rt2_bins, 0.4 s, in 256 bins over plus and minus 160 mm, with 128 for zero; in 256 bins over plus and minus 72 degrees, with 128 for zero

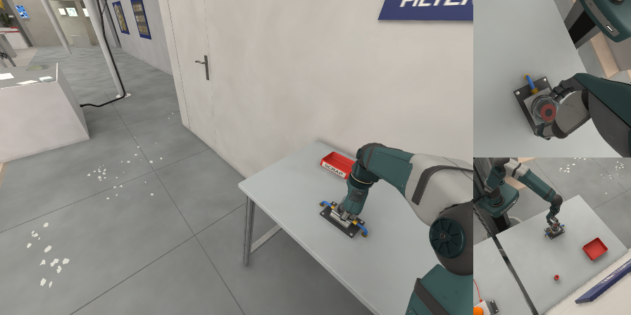R 584 68 89, 59 -1 -81, -81 1 -59, 63, tips 16 8 124, 22 86 125, 4 86 125. Base. Camera 15 215 626, 69 39 -60, 49 -87 0

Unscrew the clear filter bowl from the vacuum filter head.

0 128 128 131 128 128 127 93 127 98 134 128 146 130 127 141 130 128 128 128
